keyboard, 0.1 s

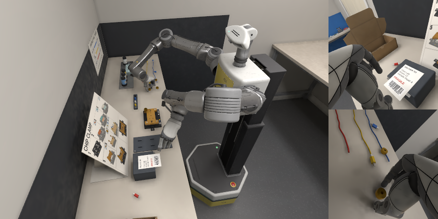R -142 875 1216, 0 100 0, 56 0 83, 20, tips 14 25 134, 16 77 135, 7 47 80, -11 43 71. L -31 729 542, -31 95 -7, 27 16 95, 34, tips 14 -16 125, 16 -86 127, 7 -47 80, -11 -43 71. Base. Camera 891, -2 67 74, 100 2 0

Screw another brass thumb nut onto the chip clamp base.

R> x6 thumb 0 1 0 index 0 -1 0
